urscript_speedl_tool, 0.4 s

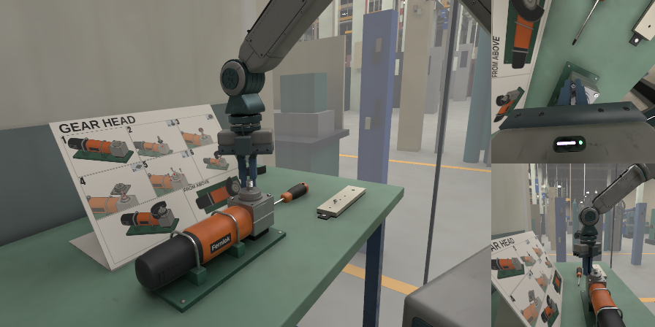R -5 210 611, 0 100 0, 99 0 -16, 8. Base. Camera 313, -1 25 97, 100 6 0

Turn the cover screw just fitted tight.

speedl(in_tool([0.002, 0.001, -0.003, -0.01, 0.00, -0.30]), a=5)
rq_move(202)
set_base([0.000, 0.000, 0.000])
